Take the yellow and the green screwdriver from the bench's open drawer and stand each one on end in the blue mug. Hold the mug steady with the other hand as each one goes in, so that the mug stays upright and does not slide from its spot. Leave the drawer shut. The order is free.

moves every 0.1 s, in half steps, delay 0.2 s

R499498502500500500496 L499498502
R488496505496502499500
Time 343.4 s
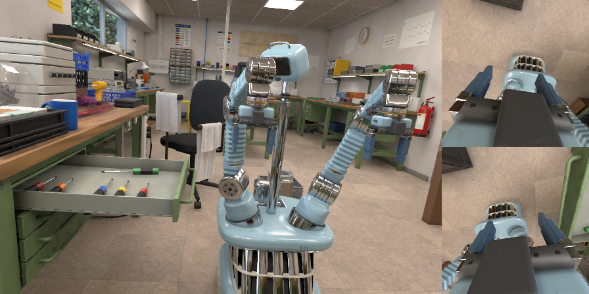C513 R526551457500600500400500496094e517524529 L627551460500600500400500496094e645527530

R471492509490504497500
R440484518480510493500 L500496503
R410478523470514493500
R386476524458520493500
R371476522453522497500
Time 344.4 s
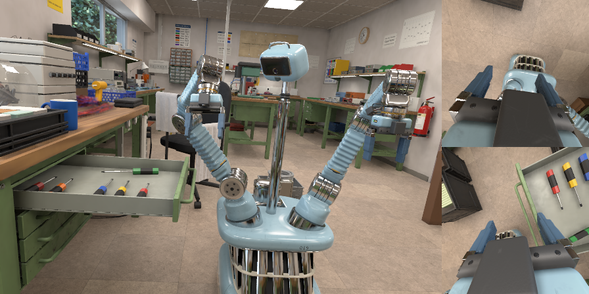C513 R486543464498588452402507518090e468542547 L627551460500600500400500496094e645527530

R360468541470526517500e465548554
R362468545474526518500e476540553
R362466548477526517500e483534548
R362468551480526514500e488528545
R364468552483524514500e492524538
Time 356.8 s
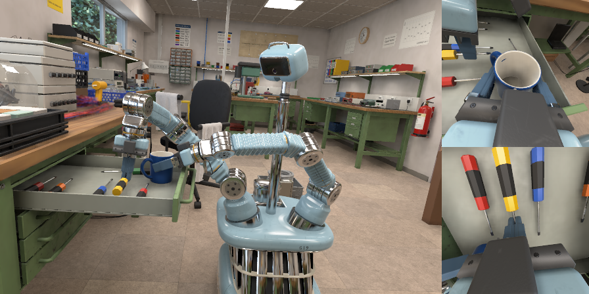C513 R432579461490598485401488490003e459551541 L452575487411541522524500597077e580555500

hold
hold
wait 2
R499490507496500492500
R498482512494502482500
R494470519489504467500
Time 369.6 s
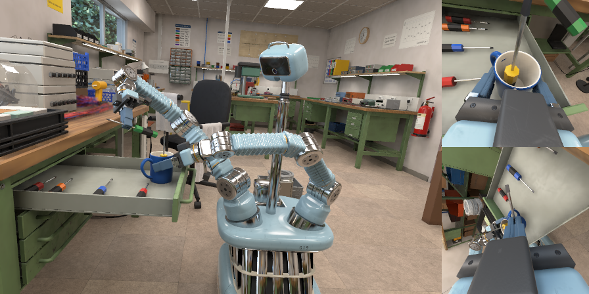C513 R423544496526569432432563538003e464550570 L452575487411541522524500597077e580555500

R559430498456468533500
R559440495453474536500
R555450491453480536500
R554462486450488537500
R552476482449494535500
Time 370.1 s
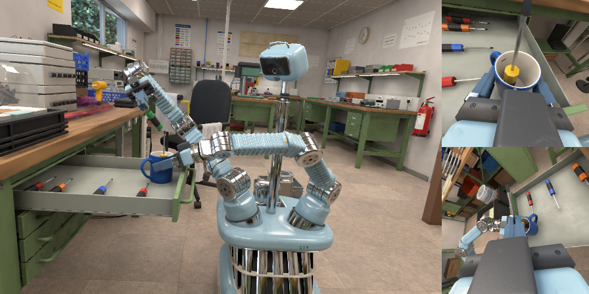C513 R437526496533548419412548493003e463554578 L452575487411541522524500597077e580555500

R549496479446502533500
R545514478447506528500e484600571
R539536478451508524500
R531556482459508518500
R520570488472504508500
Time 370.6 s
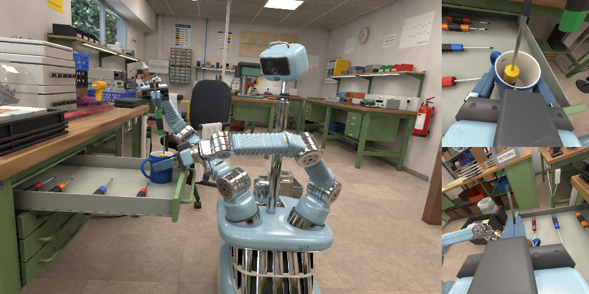C513 R449522491525518405403513477003e461569594 L452575487411541522524500597077e580555500

R511576493486502504500
R504580495
R503580500
R502576501
R500570503
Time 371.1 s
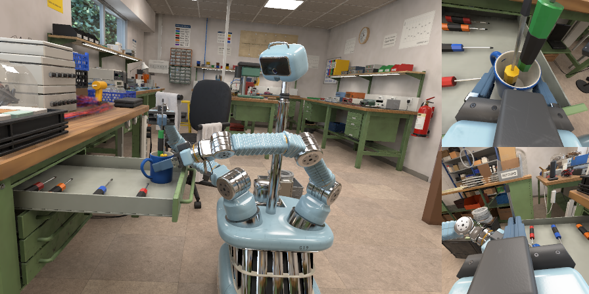C513 R453539488520499402402500480003e460590604 L452575487411541522524500597077e580555500

R502554501500500500500
R502538501
R502520501
R502508501
hold
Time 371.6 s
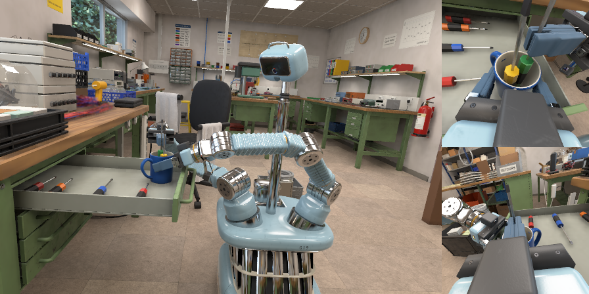C513 R453556488520499402402500480003e461602608 L453575487411541522524500597077e580555500

hold
R502498501500500500513
hold
hold
hold
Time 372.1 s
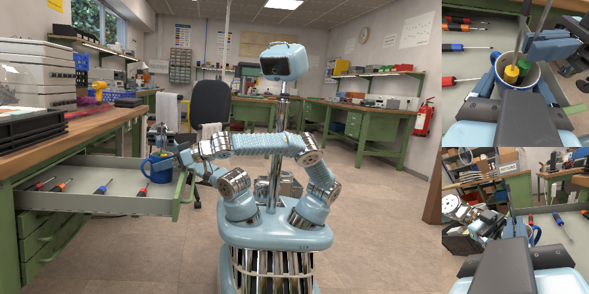C513 R453557488520499402402500480014e461602608 L453575487411541522524500597077e580555500

R499496507
R499494517
R496494533503502500500 L502496501500500500517
R495494546507504501500e532492530
R497500547516510500500e552462541
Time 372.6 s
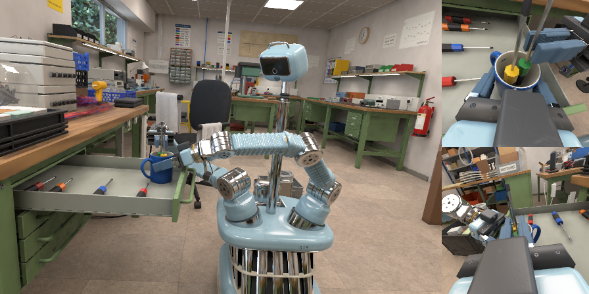C513 R453557490520499402402500480016e462603608 L452575487411541522524500597077e580555500

R506510536528518501500 L502498501
R515518526540526502540 L507494501
R520526520550530503540 L518490497
R518526516548530502540 L538480493
R517522511543526502540 L557472485
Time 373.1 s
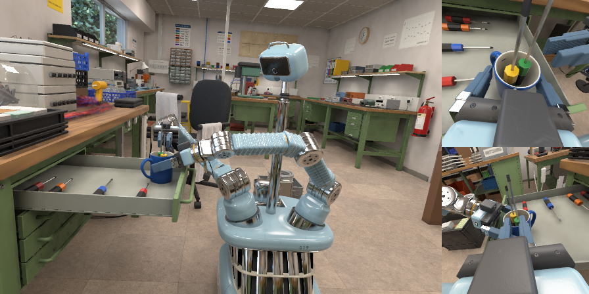C513 R453559499506521402400502494026e475591618 L453574487412541522524500597094e581554500

R512514510530520502540 L575462483
R508506506517512501532 L589458479
L588458480
R502498501503500500500 L582460481
L561468486
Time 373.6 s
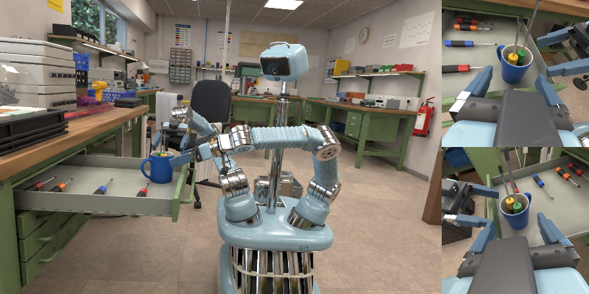C513 R456564501489546412401500512094e493569619 L469567483411541522524500597094e594547498

L539480491
L515490497
hold
hold
L502498501
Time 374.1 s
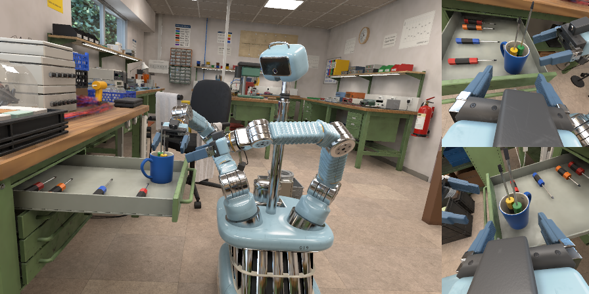C513 R456564501490547412401500512094e493569619 L480562480411541522524500597094e606543498

hold
R503498500
R501502493
R500508482
R497516463
R496524449
R494528442
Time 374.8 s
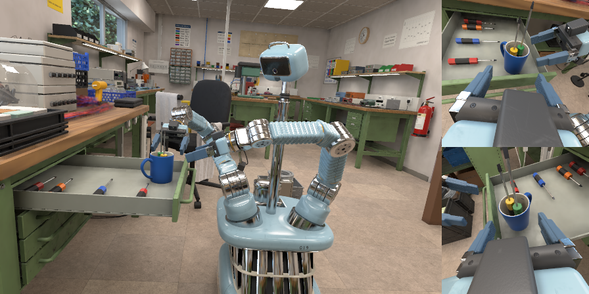C513 R456566497490547412401500512094e492567617 L480562480412541522524500597094e606543498

R495528444
R496524452
R497518463
R497508479
R501502490
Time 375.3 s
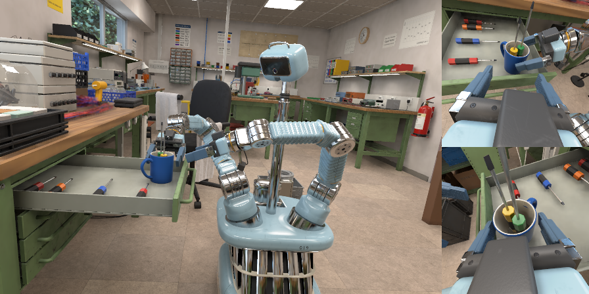C513 R455573485490547412401500512094e488561611 L480562480412541522524500597094e606543498

hold
hold
hold
R502498501500500500472
hold
hold
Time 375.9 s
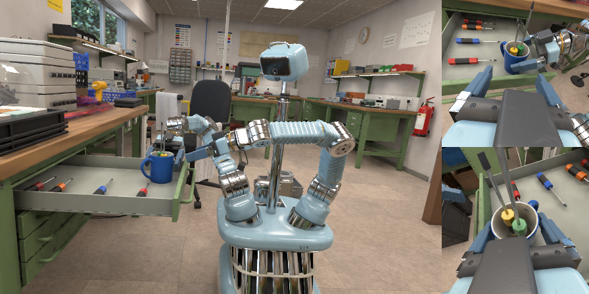C513 R454574483490547412401500512094e487559609 L480562480412541522524500597094e606543498

R502496501
R502490501 L508496499
R500478503 L521496497499496502500
R496458502499502502500 L546496489499488502500
R487438502499504502500 L571496481500480500500
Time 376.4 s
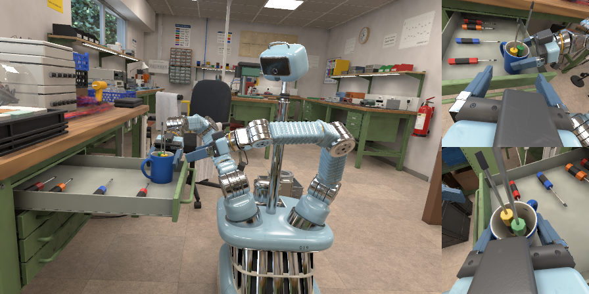C513 R454574483490547412401500512080e487559609 L480562480412541522524500597094e606543498

R477426502499506502500 L593496474500476500500
R463420503499510502500 L603498472500474500500
R451424503497516500500 L610498470500472500500
R441430502497518500500e499470470 L610498470500472500500e583466566
R435438502499520502500e496472468 L608496471498472499500e574470573
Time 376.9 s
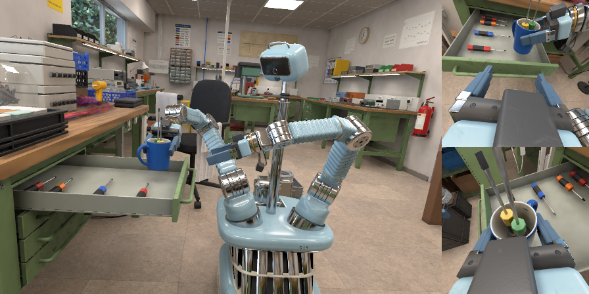C513 R450560483486547413401500515080e487555605 L498562475409540508508500600094e624536504

R429442503499520502500e496470465 L610498470500472497500
R426444503499520502500 L612498470501472498500
R426446503499520502500 L610498470500472500500
R425448505499520502500 L610496470500472500500
R425448505499520502500 L611496471500472500500
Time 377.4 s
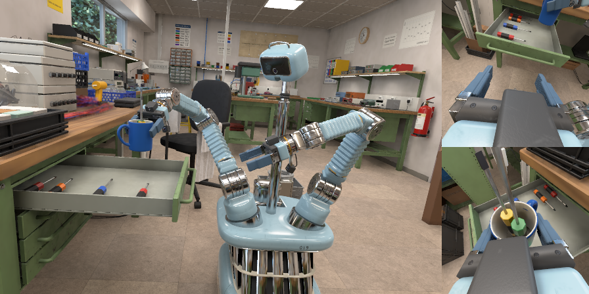C513 R433546483473547416405500531080e487547597 L525562467410541485484500599094e643529522

R422450505499520502500 L612496470500472500500
R421452504499520502500 L612496470500472500500
R421460504499520502500 L603496472500474500500
R418464504499520502500 L589496476500478500500
R414470506499522502500 L564496483500484500500
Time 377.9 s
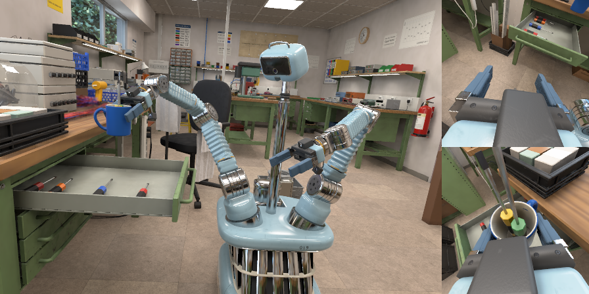C513 R414535484460547422411500546080e485540585 L552562460416540464460500592094e649526544

R414476506499520502500 L536496491500490500500
R412484504500520500500 L518496497
R411488506500520500500
R414492506499518502500
R415496507497516503500e459516444
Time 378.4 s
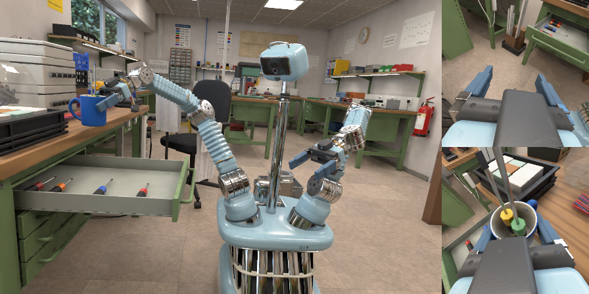C513 R393529484448548429419500559080e480536570 L566562456421540453449500586094e648525554

R424504506499512502500e454526456
R438516505
R458520503
R477520502
R493512502
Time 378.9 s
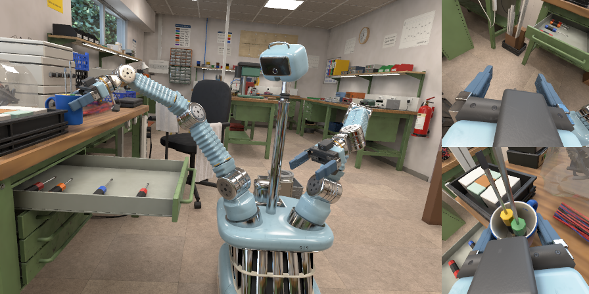C513 R374531485441547435426501568080e471540557 L566562456421540453449500586094e648525554

R500506503
R503502503
R502498501
hold
hold
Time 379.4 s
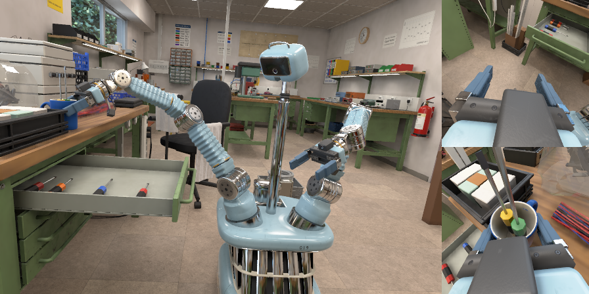C513 R371535485440547435427500568080e469542558 L566562456421540453449500586094e648525554

hold
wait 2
R503496503
R503498503499500502513
hold
hold
